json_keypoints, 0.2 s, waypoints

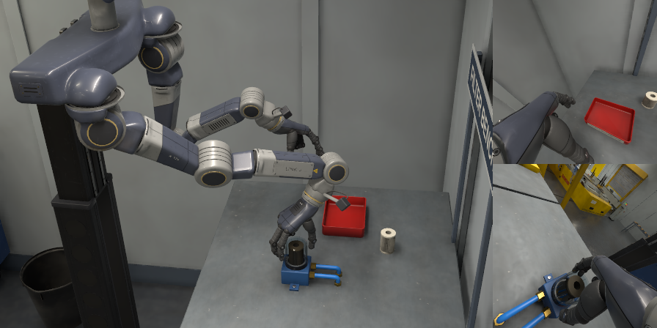R 487 -59 938, 0 0 -100, -82 -57 0, 74, tips 15 3 125, 24 91 126, 6 92 125, -10 41 66, -21 39 59. L 471 234 1036, 28 -22 -93, -62 -78 0, 96, tips 15 12 123, 24 -105 124, 6 -106 125, -10 -40 66, -22 -39 60. Base. Camera 700 -1375 2014, -21 83 -52, 98 21 -5
{"right": {"points": [487.3, -58.1, 1058.3, 525.3, -31.6, 938.1, 448.6, -85.4, 938.5], "thumb": [15.0, 2.5, 124.6], "index": [23.9, 91.0, 125.5], "middle": [6.2, 91.5, 125.4], "ring": [-10.1, 40.6, 65.6], "little": [-21.0, 38.9, 59.3]}, "left": {"points": [437.4, 260.5, 1148.4, 434.8, 188.4, 1036.3, 507.1, 279.0, 1036.3], "thumb": [15.1, 12.3, 123.0], "index": [23.9, -105.4, 124.3], "middle": [6.0, -106.2, 125.3], "ring": [-10.0, -39.8, 66.1], "little": [-21.7, -39.0, 59.7]}, "base": [0.0, 0.0, 0.000]}

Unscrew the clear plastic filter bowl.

{"right": {"points": [487.4, -58.3, 1058.2, 516.9, -37.5, 938.0, 457.3, -79.6, 938.3], "thumb": [15.0, 13.5, 124.6], "index": [23.9, 79.7, 125.5], "middle": [6.2, 79.3, 125.4], "ring": [-10.2, 40.3, 66.0], "little": [-21.4, 38.8, 60.0]}, "left": {"points": [437.8, 260.1, 1148.5, 435.1, 188.1, 1036.3, 507.4, 278.7, 1036.4], "thumb": [15.0, 12.0, 123.1], "index": [23.1, -105.6, 124.2], "ring": [-10.0, -39.9, 66.1], "little": [-21.5, -39.0, 59.5]}, "base": [0.1, -0.1, 0.000]}
